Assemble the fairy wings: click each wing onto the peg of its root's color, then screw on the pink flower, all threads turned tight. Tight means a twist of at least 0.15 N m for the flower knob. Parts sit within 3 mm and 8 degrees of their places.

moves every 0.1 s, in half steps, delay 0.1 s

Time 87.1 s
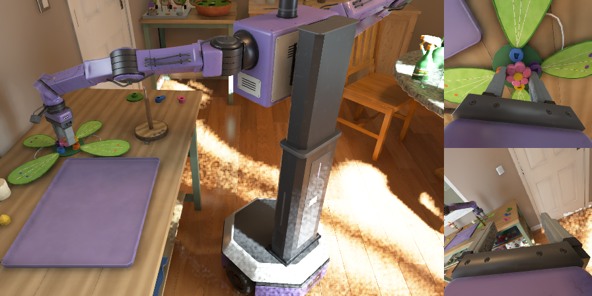C536 R576628638401507510511529595094e662564583 L354674505500600500423500564049e430592482

L498508496500650500500
L498508496500650500500
L498508498500648500500
L498508498500642500500
L498508498500608500500
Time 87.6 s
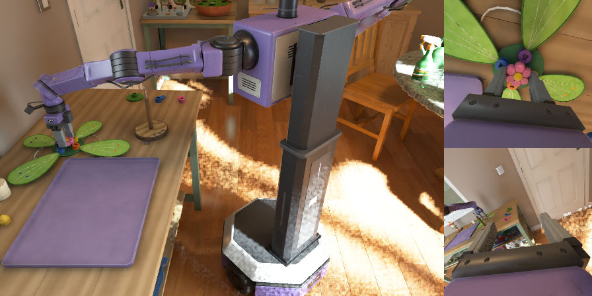C536 R576628638401507510511529595094e662564584 L355674504500600500515500599049e431593481

L498508498500570500500
L498508498498538500500
L498508498498524500500
L498508500500518500500
L498508500500518500500e502516496
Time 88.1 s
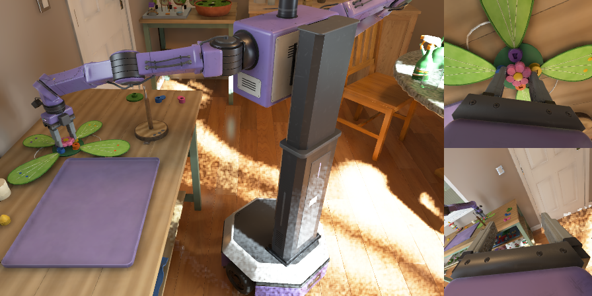C536 R576628638401507510511529595094e662564584 L354674504500600500555500584049e431593481

L500508500500518500500e501520492
L500508502500516500500e503526490
L501510510500518498500e506536497
L501508510500518498500e508546497
L500508502500516500500e507550493
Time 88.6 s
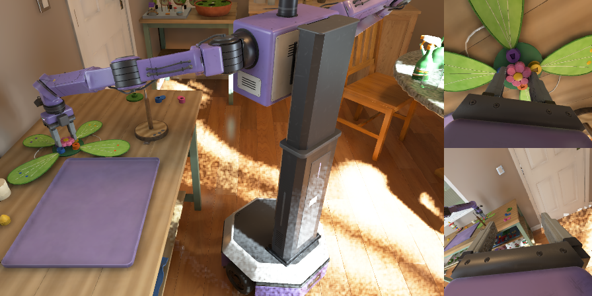C536 R576628638401507510511529595094e662564584 L354674505500600500566500575049e431597480

L499508494e509538491
hold
hold
hold
hold
